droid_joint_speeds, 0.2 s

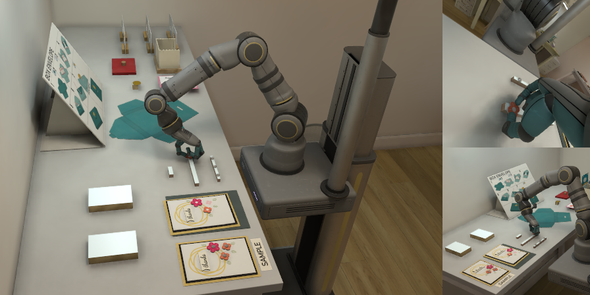R joints 28 28 27 101 3 88 -154, 370 -2 10, 0 0 -100, -90 44 0, 9, tips 15 24 90, 15 53 92, 6 37 59. Torso joints 503. Base. Camera 587 1155 900, -22 -79 -58, -97 21 7

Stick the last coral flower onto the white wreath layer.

[0.00, -0.05, 0.02, -0.04, 0.03, 0.08, 0.02, 0.91, 0.000, 0.000, 0.000, 0.000, 0.000, 0.000, 0.000, 0.000, 0.000, 0.000, 0.000, 0.000, 0.00]
